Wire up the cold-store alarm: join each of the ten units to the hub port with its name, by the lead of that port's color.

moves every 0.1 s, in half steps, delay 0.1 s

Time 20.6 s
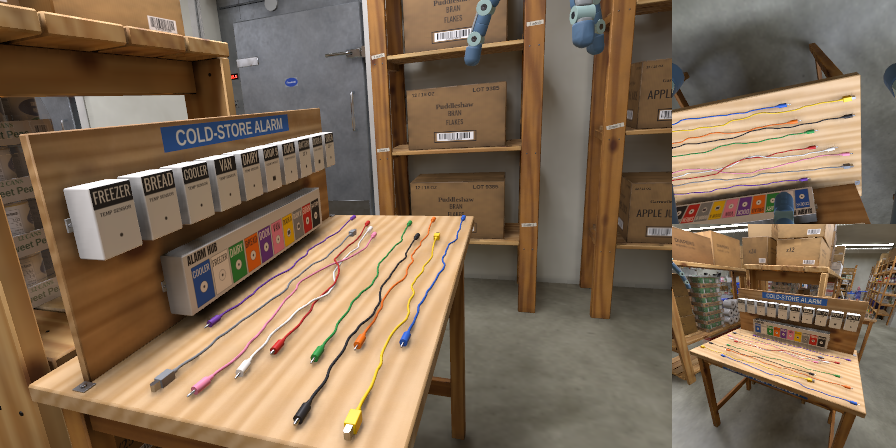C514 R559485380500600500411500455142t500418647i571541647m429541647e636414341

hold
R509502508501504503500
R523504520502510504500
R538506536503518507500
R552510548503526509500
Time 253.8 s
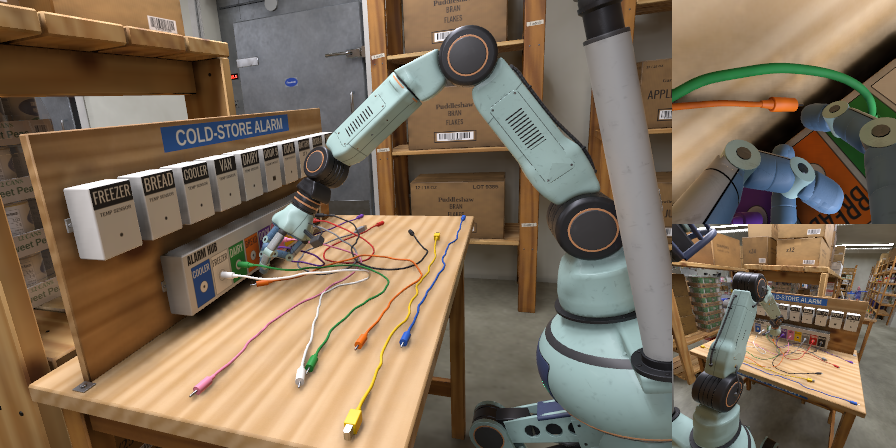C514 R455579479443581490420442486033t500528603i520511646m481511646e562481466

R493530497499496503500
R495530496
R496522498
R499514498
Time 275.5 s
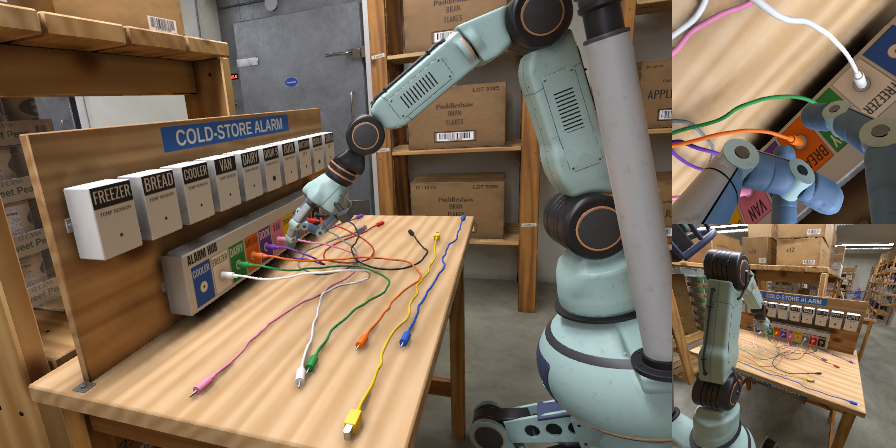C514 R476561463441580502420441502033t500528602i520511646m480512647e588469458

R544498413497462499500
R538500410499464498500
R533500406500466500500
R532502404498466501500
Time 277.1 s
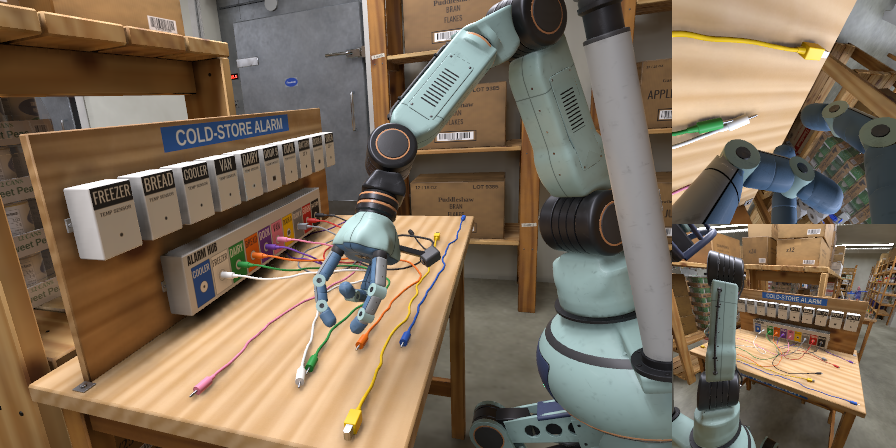C514 R498567382469579448459439432033t500528602i520511646m480512647e582470453

R504516439498472501500
R504518446498480501500
R502518458
R501518471
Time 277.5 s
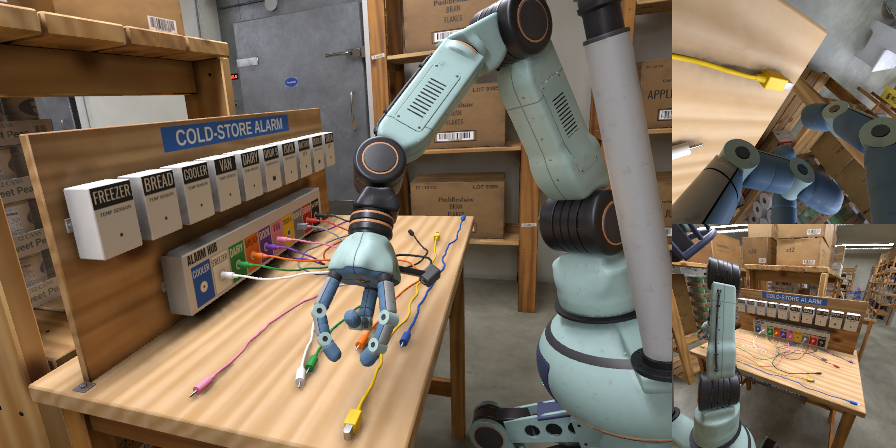C514 R499570369478579443473439426033t500528602i520511646m480512647e573474447

R499510484
hold
R501500502500498500500
hold
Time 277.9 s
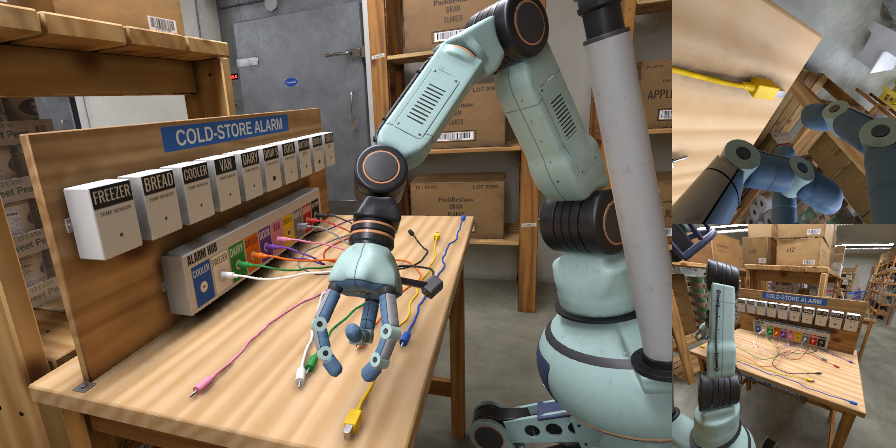C514 R499572366478579442473439426033t500528602i520511646m480512647e571475445

hold
R499514498
R498530497
R496542498
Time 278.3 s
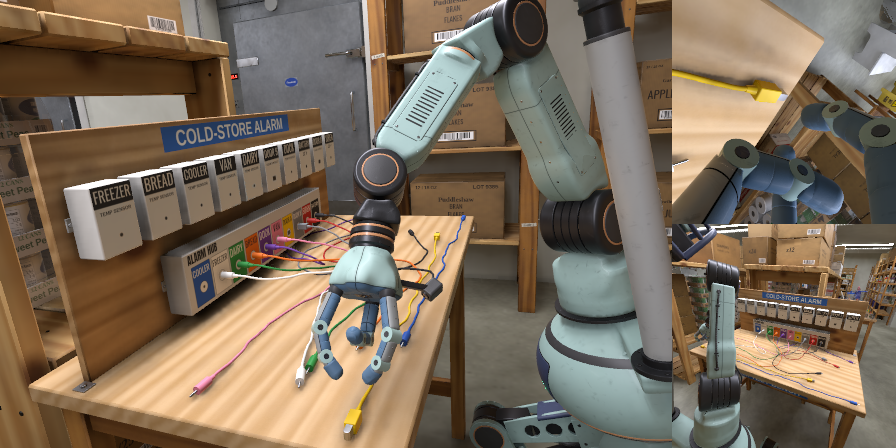C514 R499574366479579442473439426033t500528602i520511646m480512647e570475444

R496546498
R499544498502500499500
R500540500
R500528500
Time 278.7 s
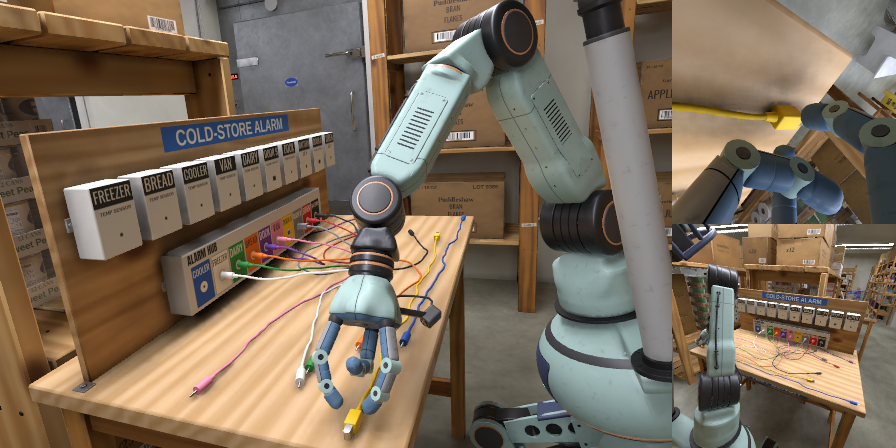C514 R498584365479579443473439425033t500528602i520511646m480512647e565478441

R500518500
hold
R500502500
hold
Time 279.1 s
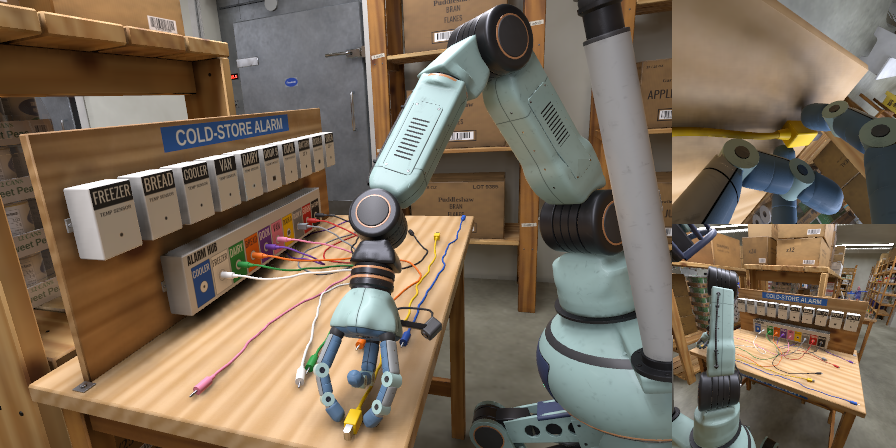C514 R498587365479579443473439425033t500528602i520511646m480512647e563480440

hold
Ri491495500m508495500
Ri478488488m521488489
Ri477487487m523487487
Ri477487484m523487484
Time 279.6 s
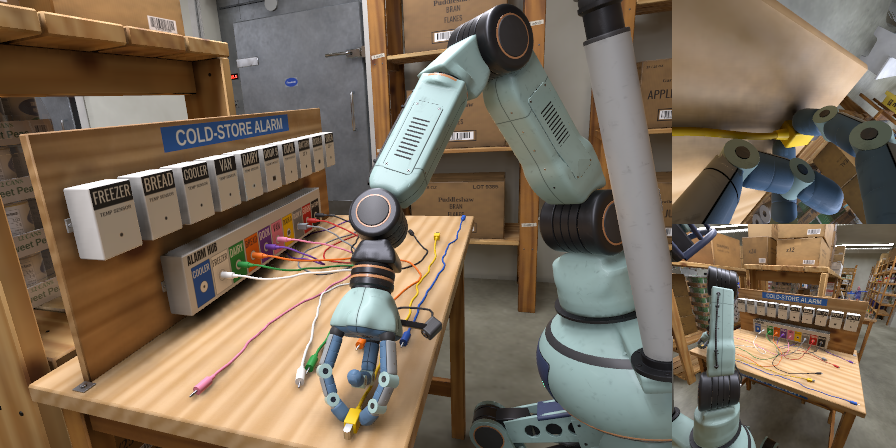C514 R498587365479579443473439425022t500528602i513506645m487506645e563480440

Ri476490483m524490483
Ri475493483m525494483
Ri475495483
Ri476496484
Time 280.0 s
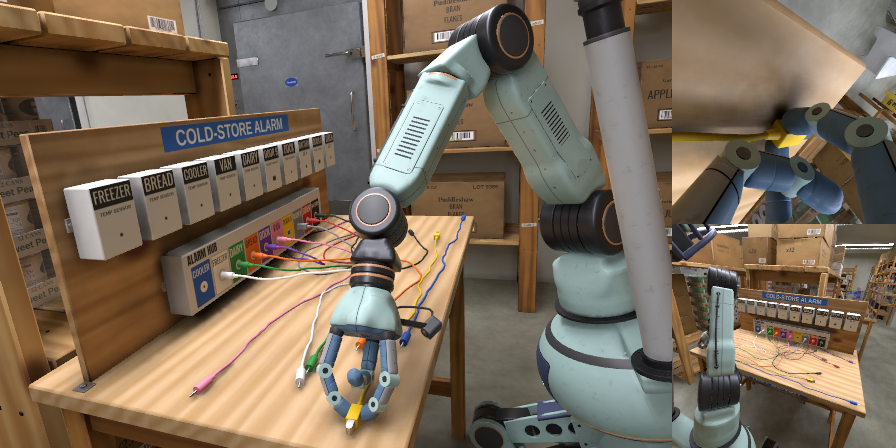C514 R498587365479579443473439425019t500528602i512501642m487501642e563479440

Rm525496485
hold
hold
R491486508
R481464519
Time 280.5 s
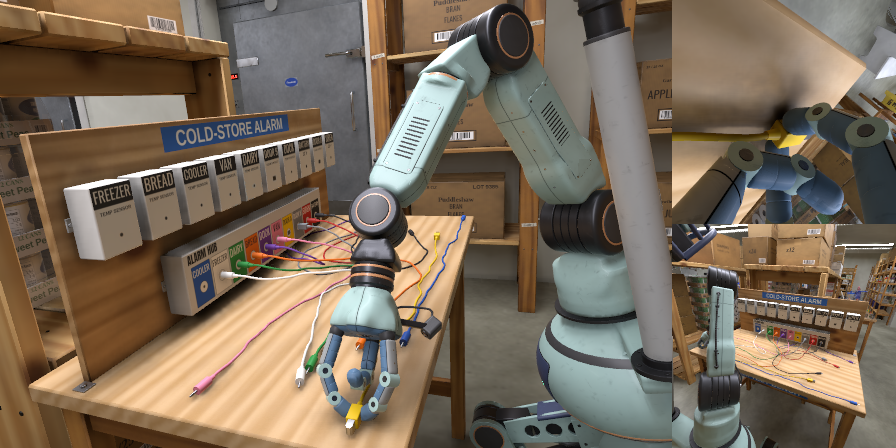C514 R498587365479579443473439425019t500528602i512501642m487501642e563479440

R474446538
R474438556
R478440573
R482444584
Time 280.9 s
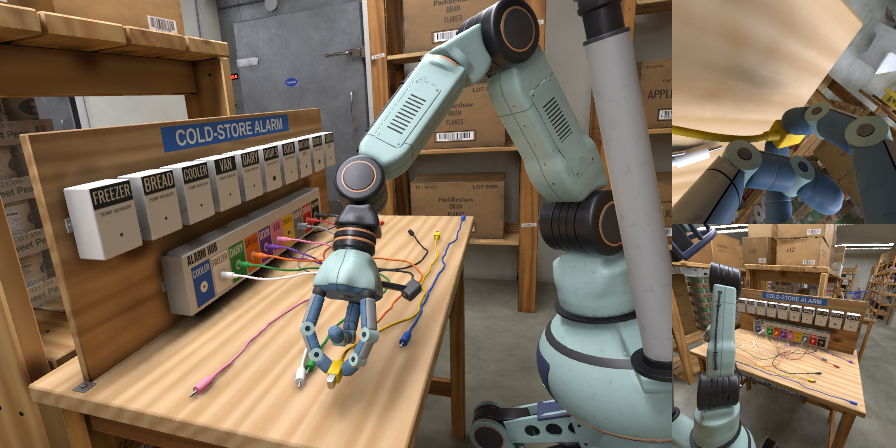C514 R493575375479579443473439425019t500528602i512500642m487501642e568477445

R488450586507504503500
R493458582514510508500
R495464579521516511500
R498466579526520512500
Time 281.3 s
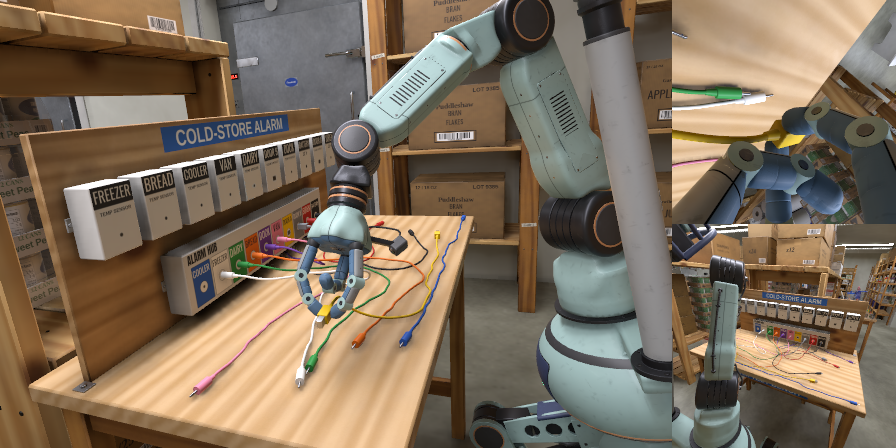C514 R490564394474582449472443423019t500528602i512500642m487501642e577472453

R500468583527522513500
R499470585528522515500
R501472587530522514500
R501472592530522514500
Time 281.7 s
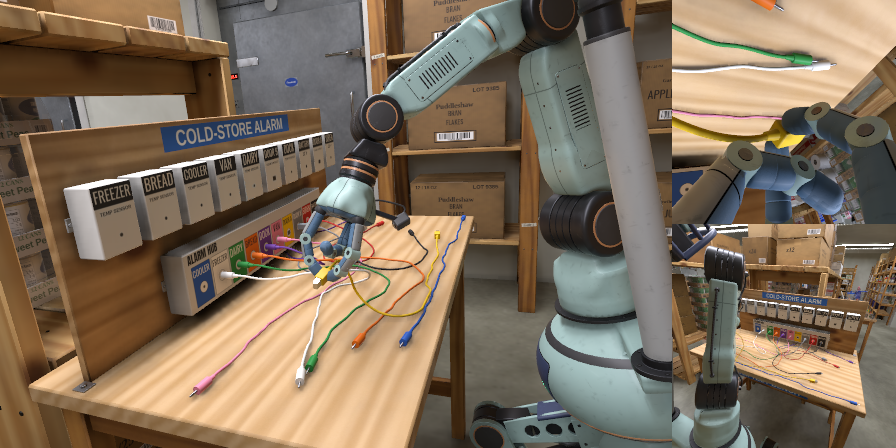C514 R490558413459587472464456418019t500528602i512500642m487501642e589468457

R504474592527520513500
R503472595528520515500
R503474595530522514500
R505476598530522514500
